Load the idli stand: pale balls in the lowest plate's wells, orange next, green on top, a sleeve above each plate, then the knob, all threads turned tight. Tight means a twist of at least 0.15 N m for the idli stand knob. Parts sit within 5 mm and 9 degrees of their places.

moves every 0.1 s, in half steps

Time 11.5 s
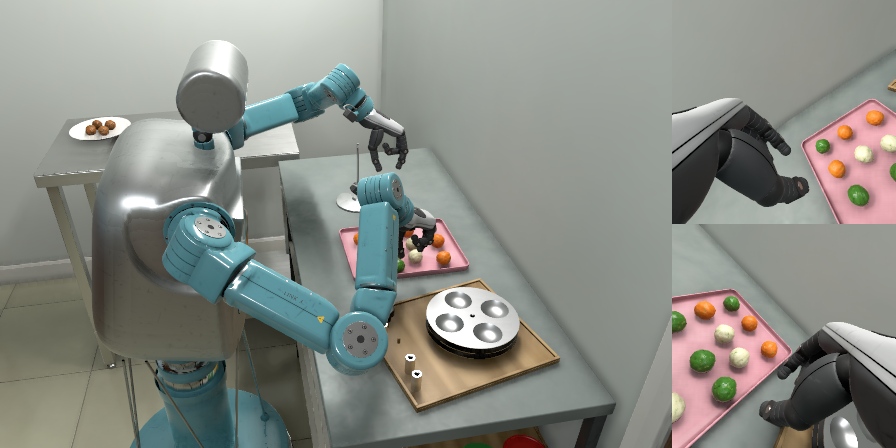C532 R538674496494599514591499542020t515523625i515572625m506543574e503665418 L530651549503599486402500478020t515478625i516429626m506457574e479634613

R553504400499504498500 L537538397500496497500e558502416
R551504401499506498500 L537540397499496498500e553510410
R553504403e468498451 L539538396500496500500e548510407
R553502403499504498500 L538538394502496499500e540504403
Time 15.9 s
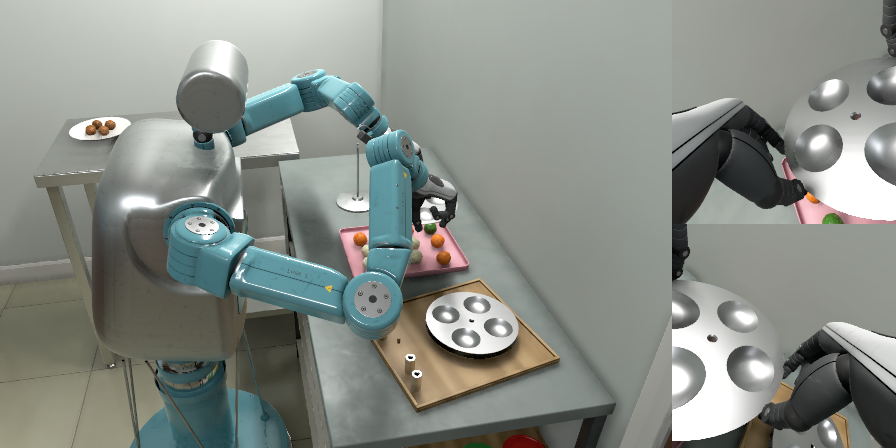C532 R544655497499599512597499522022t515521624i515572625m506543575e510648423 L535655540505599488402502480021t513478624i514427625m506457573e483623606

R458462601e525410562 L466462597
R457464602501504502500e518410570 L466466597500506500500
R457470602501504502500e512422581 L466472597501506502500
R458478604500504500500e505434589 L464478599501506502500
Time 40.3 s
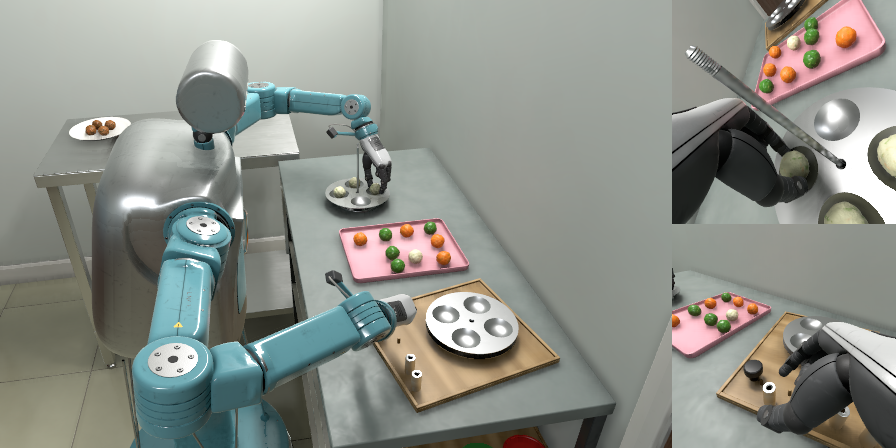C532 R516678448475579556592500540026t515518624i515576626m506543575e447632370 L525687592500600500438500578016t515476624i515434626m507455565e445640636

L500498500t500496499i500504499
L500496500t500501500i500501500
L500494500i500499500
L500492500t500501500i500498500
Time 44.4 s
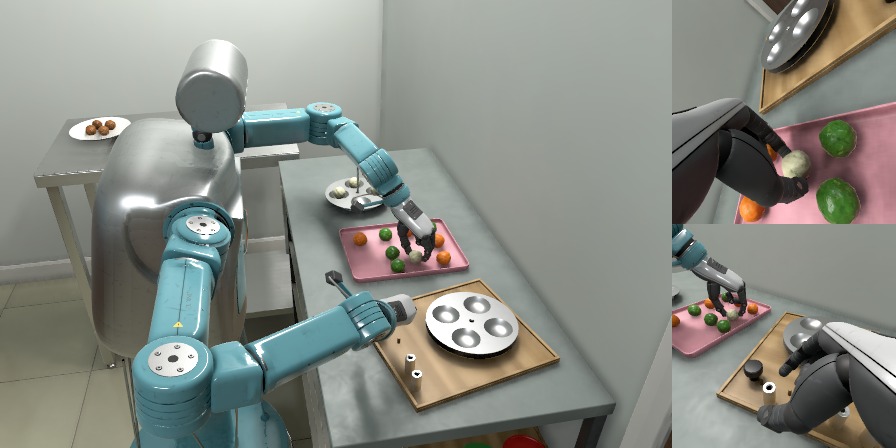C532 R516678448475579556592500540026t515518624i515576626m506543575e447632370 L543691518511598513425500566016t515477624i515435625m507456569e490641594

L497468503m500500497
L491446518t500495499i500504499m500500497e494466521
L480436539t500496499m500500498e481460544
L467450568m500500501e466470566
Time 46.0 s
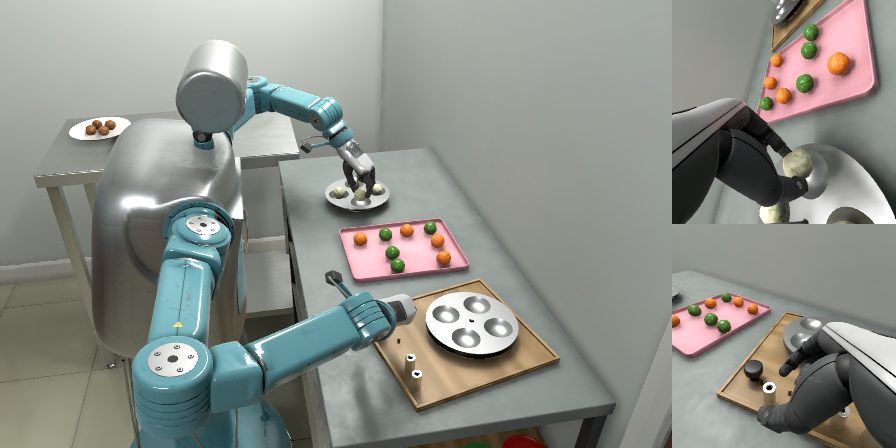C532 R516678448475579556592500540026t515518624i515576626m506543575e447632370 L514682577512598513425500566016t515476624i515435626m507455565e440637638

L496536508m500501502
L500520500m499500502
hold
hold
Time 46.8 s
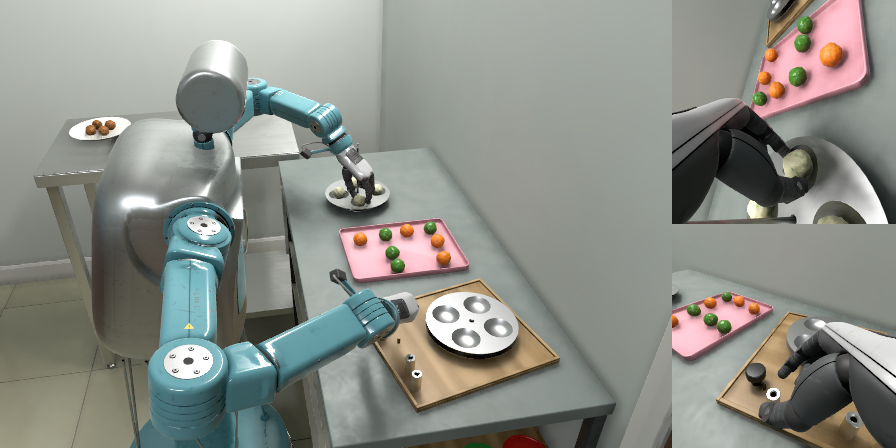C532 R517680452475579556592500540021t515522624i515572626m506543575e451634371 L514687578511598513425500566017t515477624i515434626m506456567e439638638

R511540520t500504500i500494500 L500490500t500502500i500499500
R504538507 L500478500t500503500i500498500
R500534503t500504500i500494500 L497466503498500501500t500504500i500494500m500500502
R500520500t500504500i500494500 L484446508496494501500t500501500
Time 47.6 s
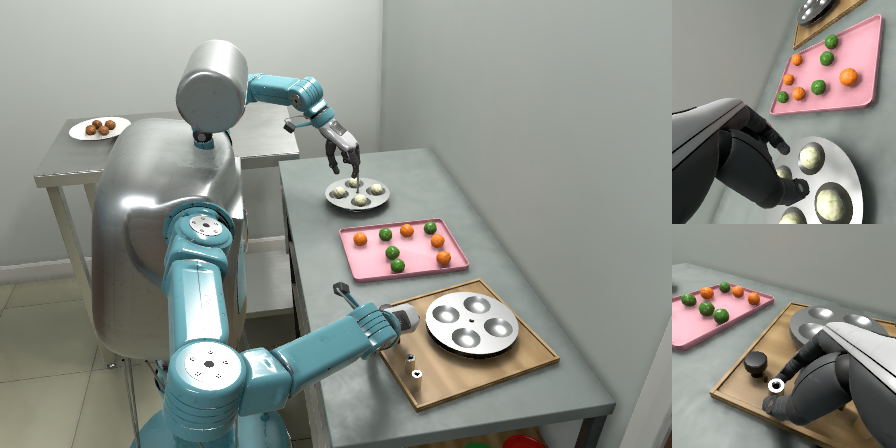C532 R519688455475579556592500540007t515530625i515559626m506543575e455636372 L501669583507600506413503550022t515479624i515427626m506456571e427633640

R500498500t501503499i501495498m500500499 L436468542484466505500m500500502
R500484500t501508497i502491496m500500497 L446470551484466505500m500500502
R500466500t501514496i502488495 L456472559484466505500m500500502
R500438503t501514496m500500497 L462474567487466506500m500500502
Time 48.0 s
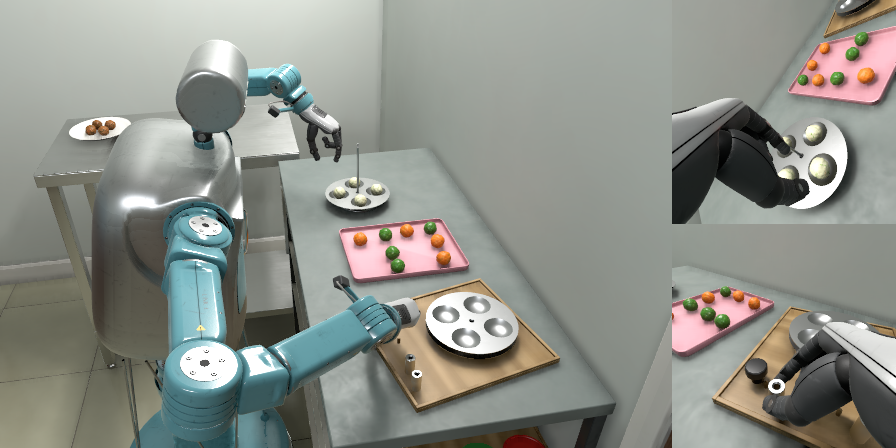C532 R519685455475579556592500540005t515530624i516557625m506544572e454635371 L491663592504600497405505530022t515479624i515427626m506456573e407633639

R500418513500498500500m500500497 L468472572487466506500e439510485
R499422540i502488496m500500497 L478474577484466505500e450516486
R498438571500496500500m500500497 L483476581484464505500
R497456595 L484476582487466506500
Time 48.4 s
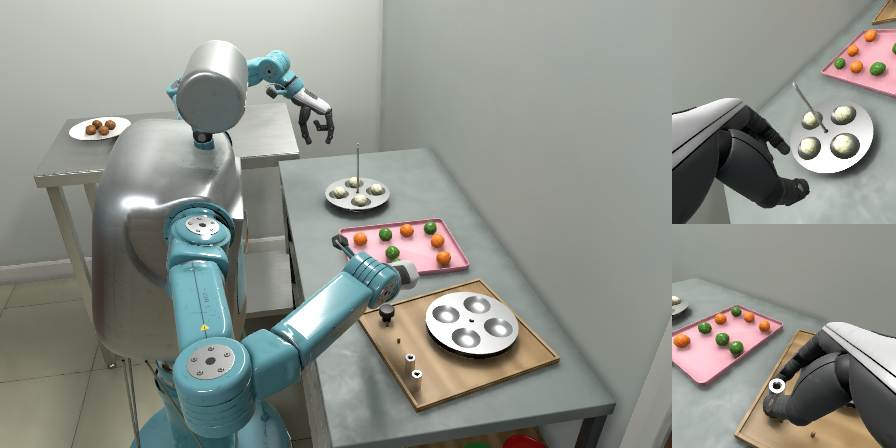C532 R518669465474579555591500542005t515531624i516558626m506544568e459635372 L486657610502599485400503501022t515479624i515427626m506456574e395635636

R496468606501496502500m500500497 L485476577488468504500
R496476609503496500500e597508543 L490484560490476503500
R496476609502496499500m500500497 L493490539494484502500
R495476607500496500500 L496496521
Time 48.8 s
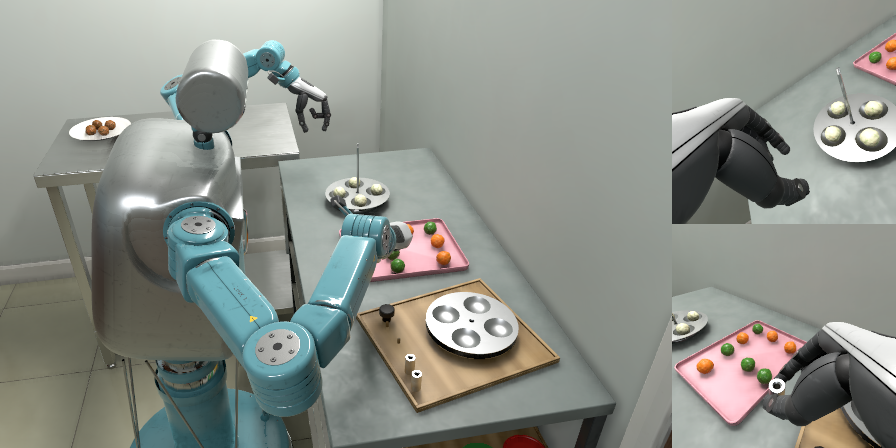C532 R517663488472579555589500545005t515531624i516558626m506544565e479637381 L483654620503598479401500485022t515479624i515427626m506456574e392635634

R495478607t502513496m500501497 L498498507500498500500
R496478609500498500500
R496476609502496499500e585490591 L502500499500500500500
R496476609e576486596
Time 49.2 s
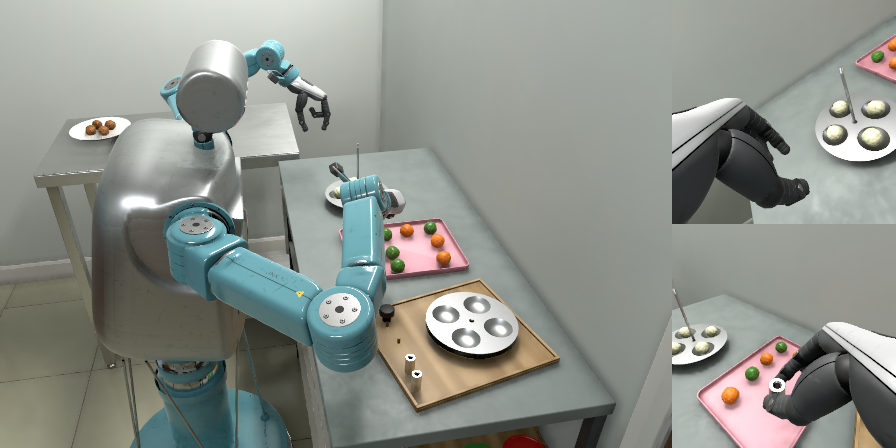C532 R516658510471579554588500547005t516531624i516558626m506545563e498637399 L483654621503598479401500485022t515479624i515427626m506456574e391635634

R496478609500496500500e566482603
R494476610500496500500
R495476607502496499500
R495478607502496499500
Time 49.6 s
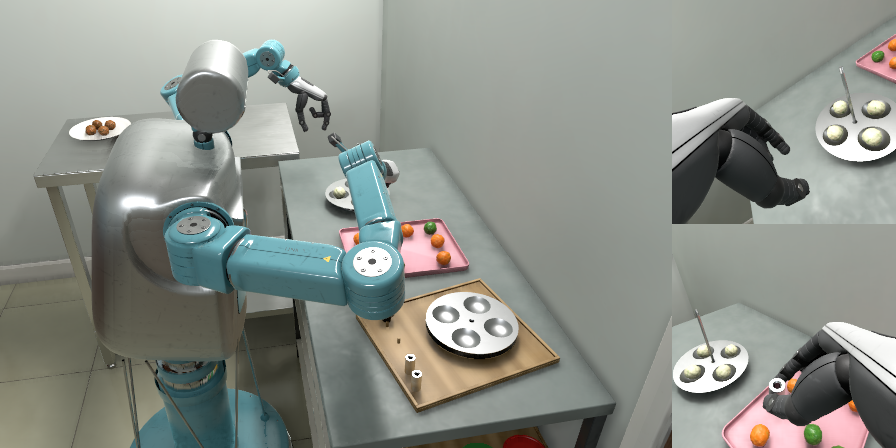C532 R515654530469579553587501549005t516531624i516558626m506545563e511633421 L483654621503598479401500485022t515479624i515427626m506456574e392635634

R496478609 L500500500
R496476609500496500500e518476607
R495476607e508474605
R495476607502496499500e499478604
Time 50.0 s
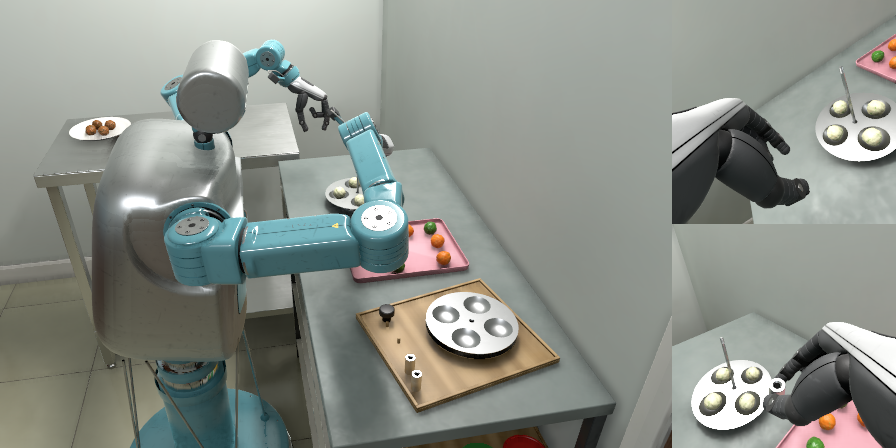C532 R514649556467579552585501552005t516531624i516558626m506545563e515629444 L484654621503598479401500485022t515479624i515427626m506456574e392635634

R495478607e491480603
R498478608502496499500
R498478608e474472601
R495478602503496500500e466454595
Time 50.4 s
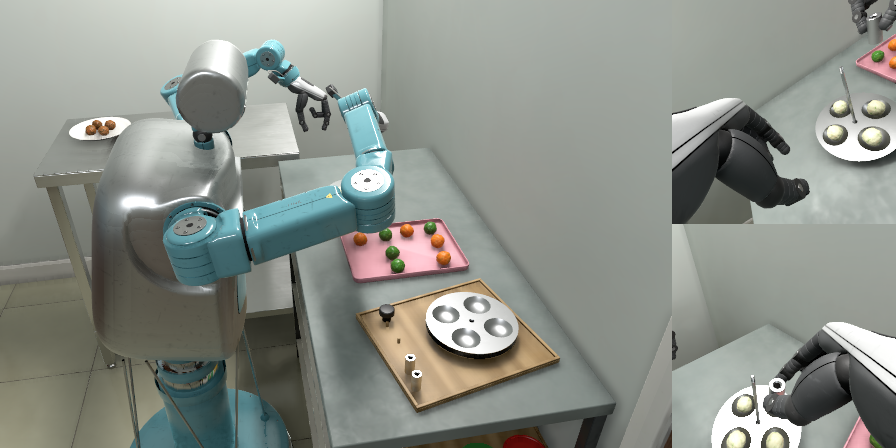C532 R513644579466579551584501554005t516531624i516558626m506545563e511624466 L484654621503598479401500485022t515479624i515427626m506456574e392635634

R496482591e460448581
R501496561502498499500e469466554
R502510532e483484527
R503510510
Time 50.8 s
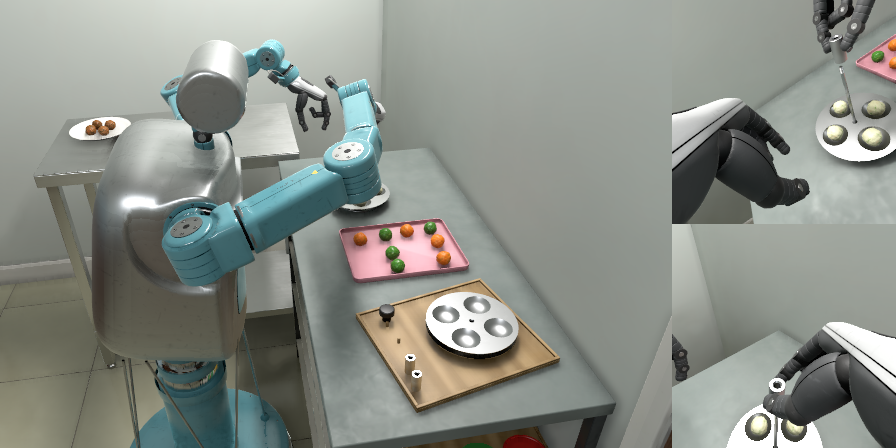C532 R512645590465579551583501556005t516531624i516558626m506545563e505617479 L483654621503598479401500485022t515479624i515427626m506456574e392635634

hold
hold
hold
R501504502
R501508502
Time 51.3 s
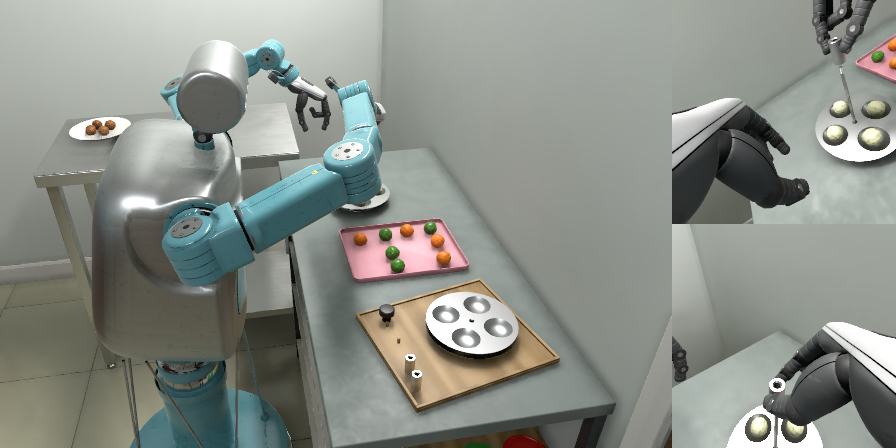C532 R512645590466579551583500556005t516531624i516558626m506545563e505617479 L483654621503598479401500485022t515479624i515427626m506456574e392635634

R501510502
R500510500
R500514500
R500518500
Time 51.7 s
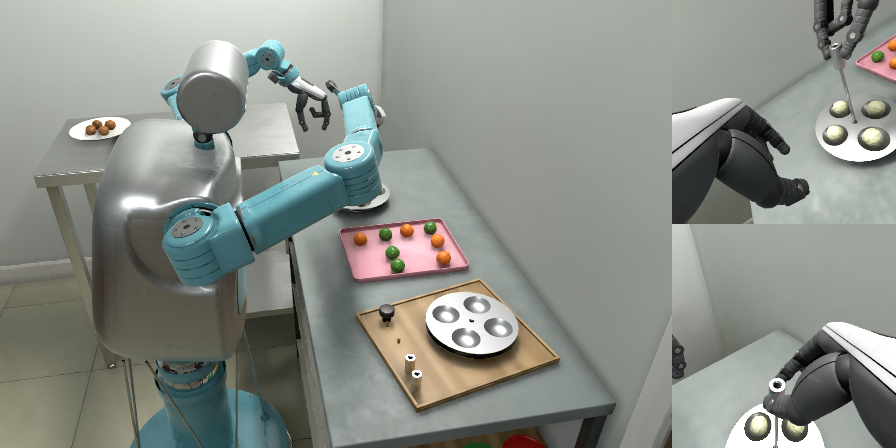C532 R513647591466579551583500556005t516531624i516558626m506545563e505618479 L483654621503598479401500485022t515479624i515427626m506456574e392635634

R500530500
R499542498
R500564500
R500580500t503512497e507536499
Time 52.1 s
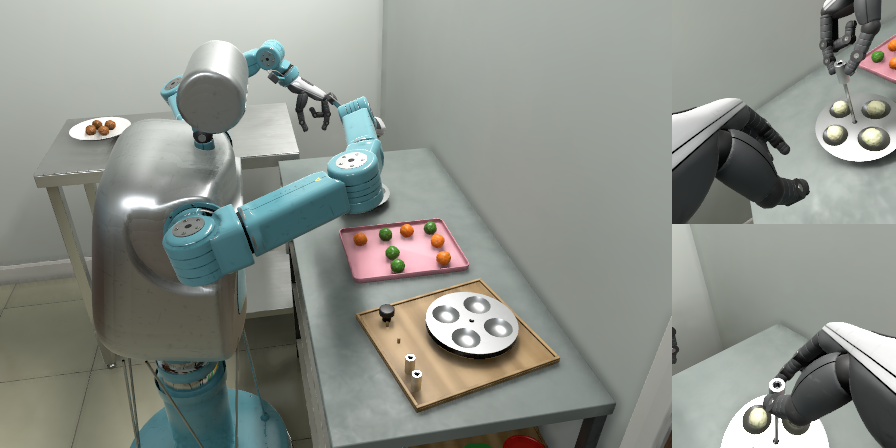C532 R513656590466579551583500556005t516531624i516558626m506545563e506623479 L483654621503598479401500485022t515479624i515427626m506456574e392635634

R500588500e507552499
R500588500e506564501
R499586498e503570500
R497580500e498570501
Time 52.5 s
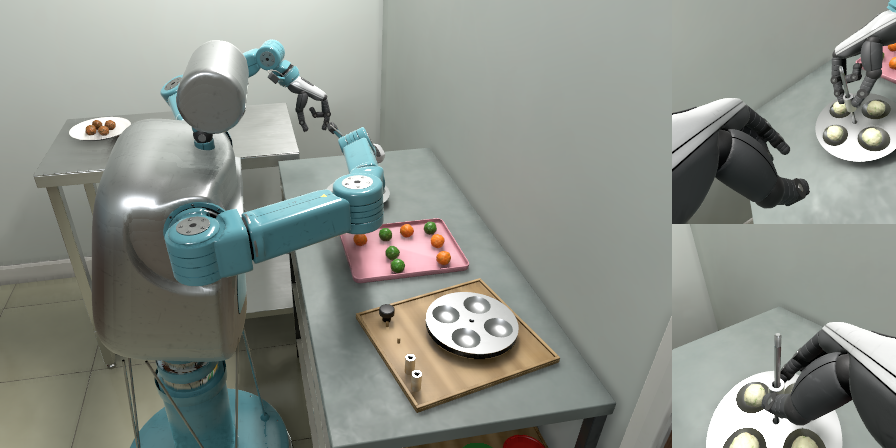C532 R513672590466579551583500556005t517531624i516558626m506545563e507635479 L484654621503598479401500485022t515479624i515427626m506456574e392635634

R500558500e497552500
R500536500
R499516498
hold
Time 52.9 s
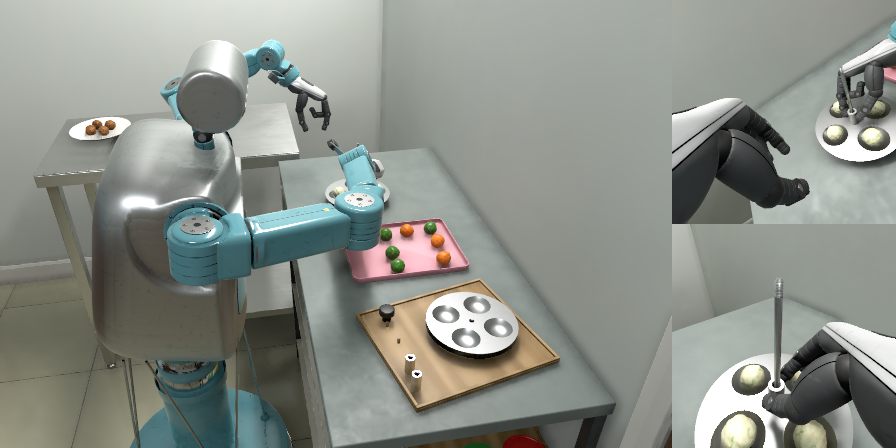C532 R513683590466579551583500556005t517531624i516558626m506545563e507643479 L484654621503598479401500485022t515479624i515427626m506456574e392635634

hold
R498500501t500512496
hold
Rt501506499i501493498
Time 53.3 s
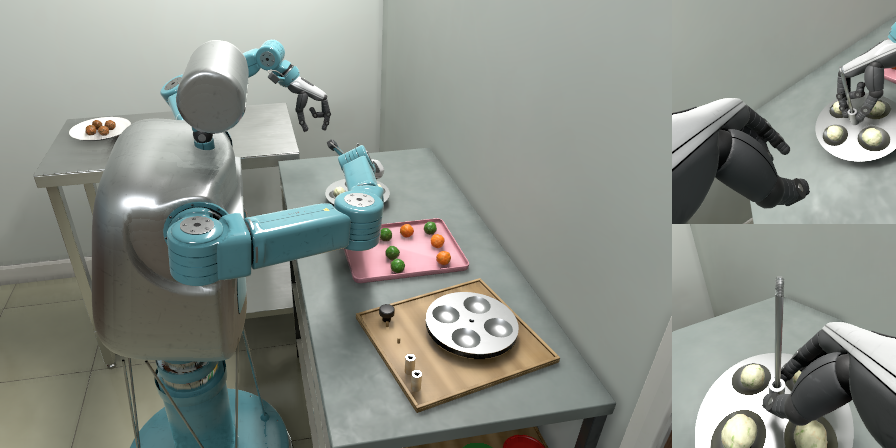C532 R512683590466579551583500556005t516531624i516558626m506545563e507643479 L484654621503598479401500485022t515479624i515427626m506456574e392635634

R500498500t501500500i500499500
Rt501499500i500501500
R500496500t501499500i500501500
R500494500t501498500i500502500
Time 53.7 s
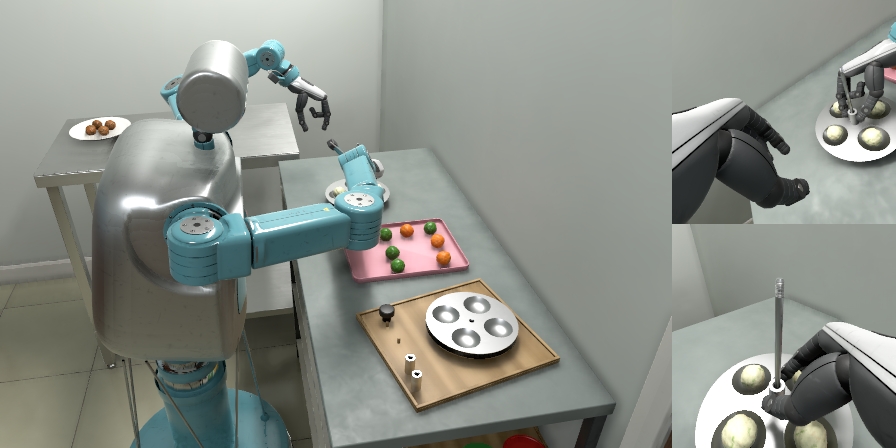C532 R512683590465579551583500556008t517530624i516560626m506545563e507642479 L483654621503598479401500485022t515479624i515427626m506456574e392635634

R500492500t501497500i500502500
R503484495t499492500i499510499m500499504 L504500492
R508476488t498492500i499511499 L511498478
R515464475t498495500m500499508 L525494454500502500500
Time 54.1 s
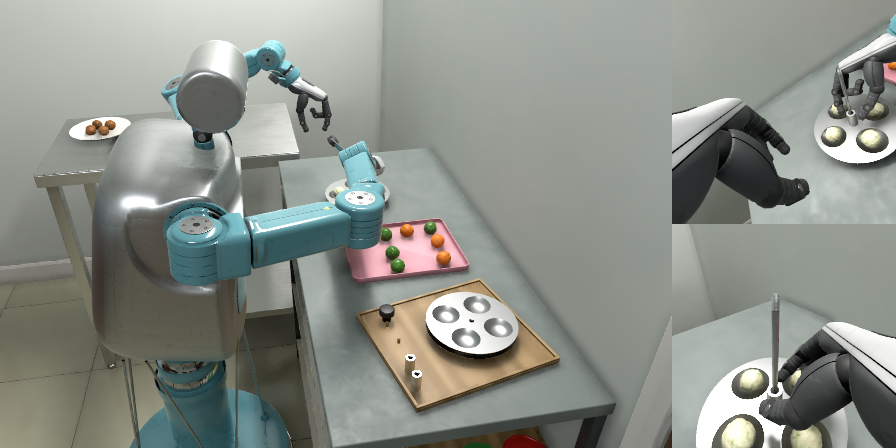C532 R513680589466579551583500556018t516523624i516569625m506544566e508641478 L484654619503598479401500485022t515479624i515427626m506456574e393635635

R521454457497502500500m500499507 L539492427502506499500
R530458432494506499500m500500506e523466437 L549492408503506500500
R529478409492510499500m500500502e525470420 L553490400503506500500
R529496396490512498500m500501502e523480411 L554490399502506499500
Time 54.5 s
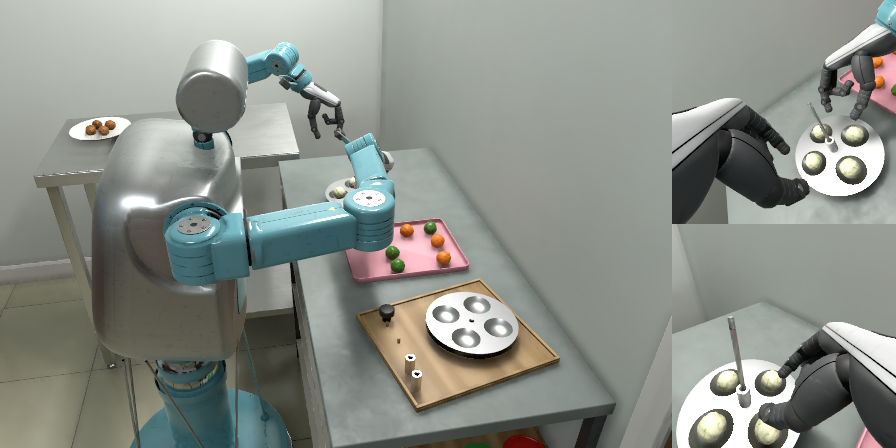C532 R518672579468580550585501553022t515521624i515573625m506543573e512635466 L492652604502598481401500489022t515479624i515427626m506456574e408632639

R529504394490514498500e518486411 L554490399502506499500
R528504395487514497500m500500501e510486412 L553492400500506500500
R527506393487514497500e505486414 L554494399500506500500
R527506393487514497500e500486415 L556498400502506499500e619478475
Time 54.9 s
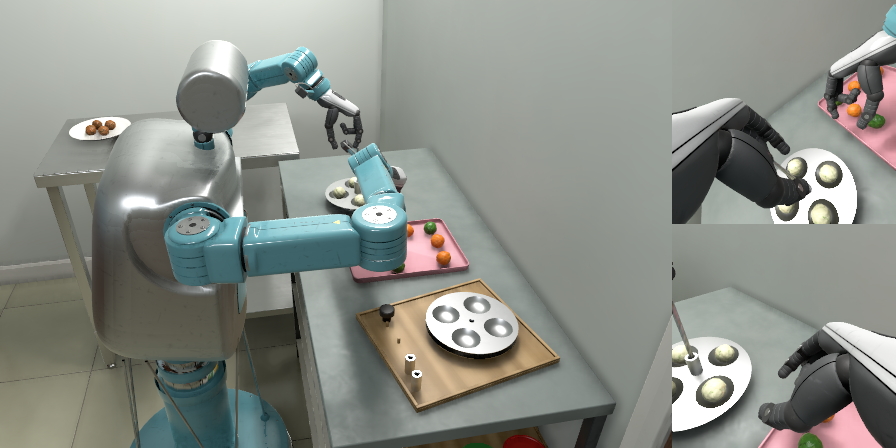C532 R525673554475585547590503543022t515521624i515573625m506543574e515632447 L505650580501598481400500493022t515479624i515427626m506456574e434629639

R529504394489514499500e495486414 L556504400502506499500
R528504395489514499500e489486414 L557510402502508499500
R528504395487514497500e485488422 L558518404502508499500
R528504395487514497500e481492423 L559524405502506499500
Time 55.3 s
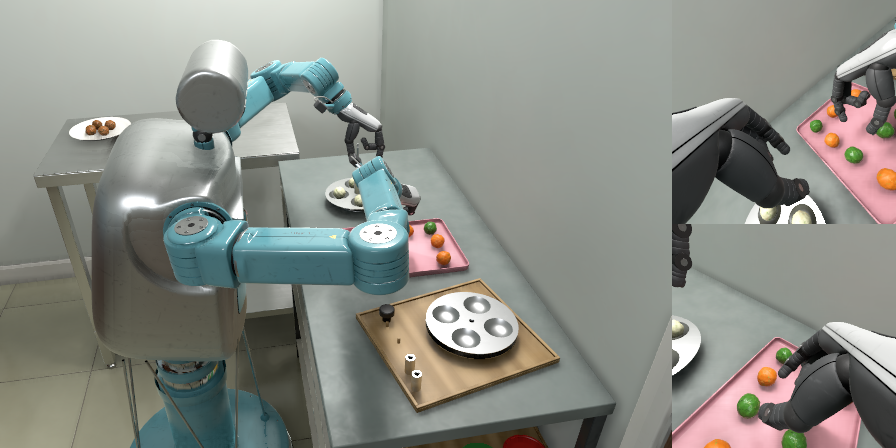C532 R530674534481588543594504534022t515521624i515573625m506543574e513629429 L516652562501598483400500498022t515479624i515427626m506456574e458625630

R529506394487514497500e476492419 L559530408502506499500
R528506395487514497500e472492425 L559532408500506497500
R528504395487514497500e468494426 L559532408500506497500
R529504396487514497500e465496428 L559532408502506499500
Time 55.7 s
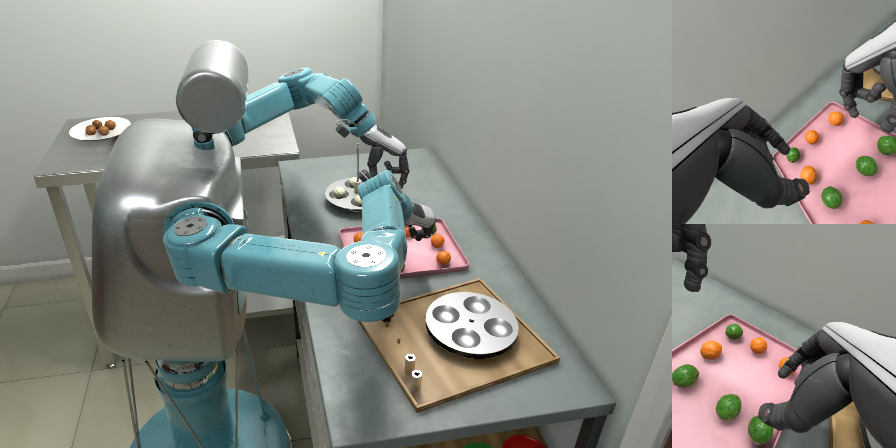C532 R537675509488592536597504522022t515521624i515573625m506543574e507628413 L530659540500599484400501503022t515479624i515427626m506456574e476626615

R528504395489514499500e461494434 L559532408502506499500
R528504395490514498500e457494434 L559534408502506499500
R528504395489514496500 L559532411500506497500
R529506396487514497500 L559532411500506497500
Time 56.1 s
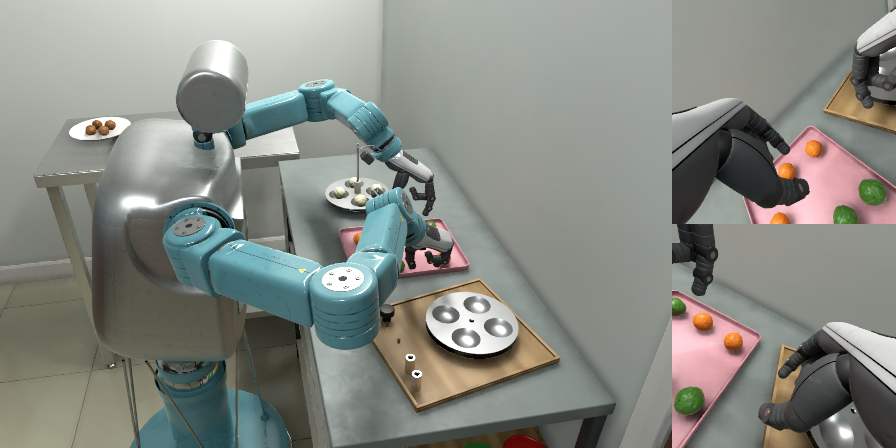C532 R543676489492595531599504513022t515521624i515573625m506543574e498628399 L540665523500599485400501507022t515479624i515427626m506456574e489628597

R529506396487514497500 L560532409502508499500
R529504394487514497500 L562532408502506499500
R529504394489514496500 L560532409500506497500e525512395
R528504395489514496500 L559532411500506497500e515512392
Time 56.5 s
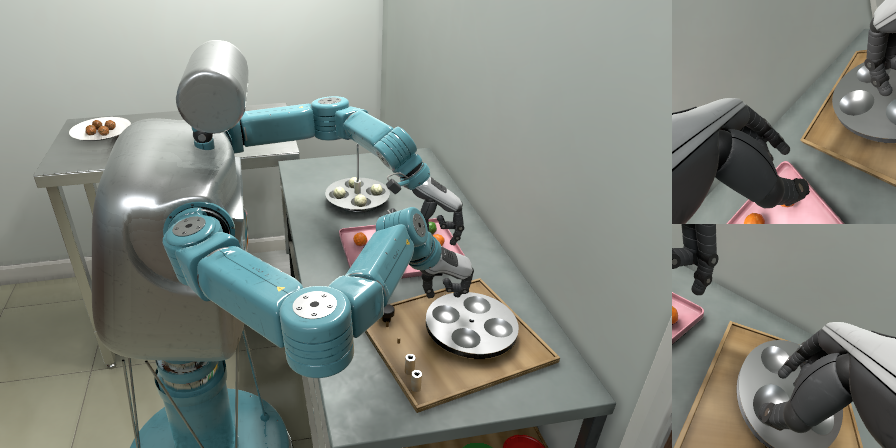C532 R550677464498597523600502501022t515521624i515573625m506543574e489629389 L554672502499599487401501512022t515479624i515427626m506456574e496632576

R528504395487514497500 L559532414500506497500e507514388
R529504396489514499500 L550528426502506499500
R529506399490514498500 L537520447
R524504416492512496500 L523510471
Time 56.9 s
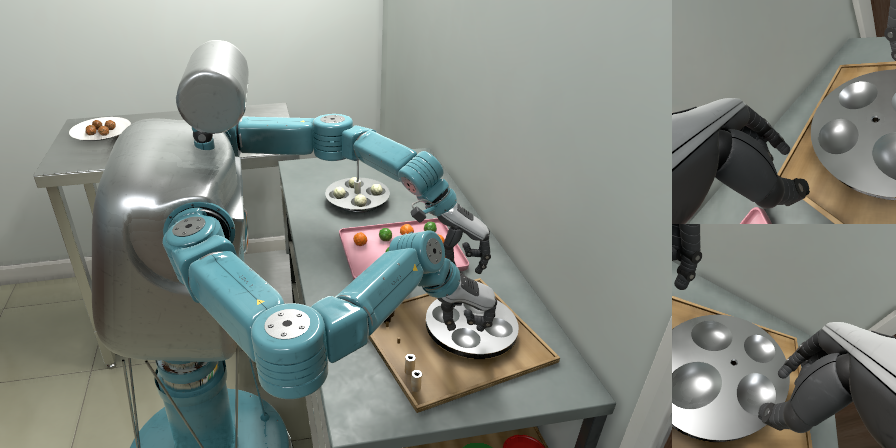C532 R556679442501599516600500491022t515521624i515573625m506543574e480631382 L564678486499599488401501516022t515479624i515427626m506456574e496634554

R516502441493508498500
R509502467494504499500
R504502486497502500500
hold
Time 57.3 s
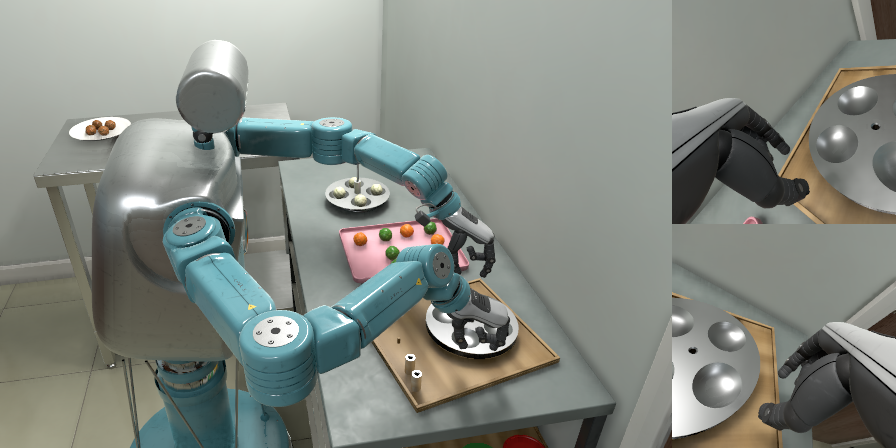C532 R558679433503599512599498487022t515521624i515573625m506543574e478632381 L566678485500599488401502516022t515479624i515427626m506456574e495634552

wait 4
R498500501
hold
hold
hold
R500512500e500496500 L500514497
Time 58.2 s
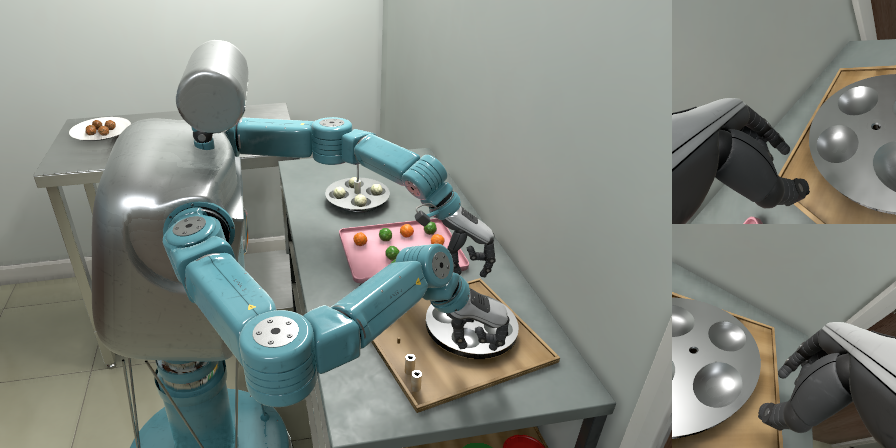C532 R558679433503599512599498487022t515521624i515573625m506543574e478632381 L566678485500599488401502516022t515479624i515427626m506456574e495634552

R501526502 L502530496
R502540506 L501544492500502500500
R501550507 L500550490
R502538512 L497538487
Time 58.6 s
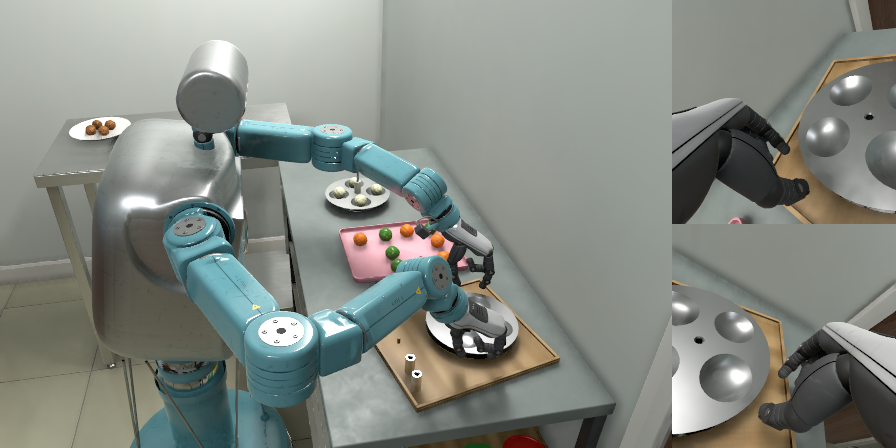C532 R558687434503599512599499487022t515521624i515573625m506543574e479633381 L566687483500599488401502517022t515479624i515427626m506456574e495639550

R503518513 L497518484
R503506516 L497506484
R501502514 L497502487
R502500509 L498500491
